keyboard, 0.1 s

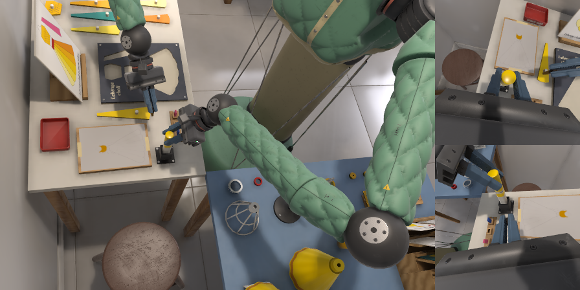R 20 1032 585, 31 64 -70, -91 1 -41, 5. L 74 1029 490, -63 76 -11, -18 0 98, 24. Camera 1171, 20 89 41, 98 -22 0

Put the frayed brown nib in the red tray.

R> a5 f1 s1 e2 x5 L> f3 z24
